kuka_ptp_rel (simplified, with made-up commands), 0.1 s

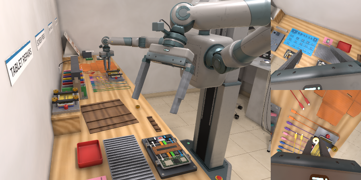R joints 60 77 -55 63 -99 92 -125, 504 -773 822, 0 0 -100, -94 -33 0, 26. L joints -12 123 19 108 -84 70 -117, 576 538 1103, 41 25 -88, 52 -85 0, 128. Torso joints 603. Base. Camera 783 1025 1361, -27 -88 -39, -96 29 1

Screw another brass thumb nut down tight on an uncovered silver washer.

R: PTP_REL {A1 -0.20, A2 -0.10, A3 0.37, A4 -0.11, A5 -0.14, A6 0.17, A7 11.04}
R: GRIP(16.5)
